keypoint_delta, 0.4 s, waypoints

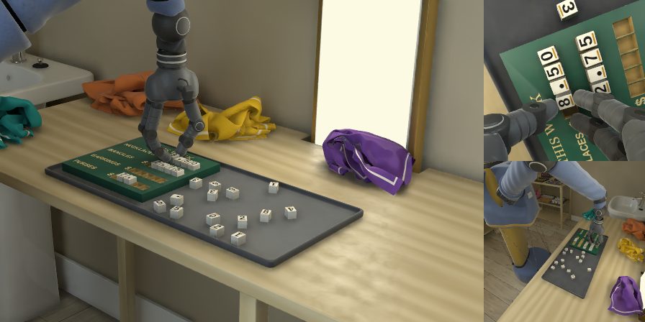R -132 581 1572, 0 100 0, -90 0 -44, 15, tips 0 -19 177, 15 20 178, -15 18 178. Base. Camera 629, 1 36 93, 100 -2 0

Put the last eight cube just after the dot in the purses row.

R500500500506499503493499497t500496500i500502500m500503500
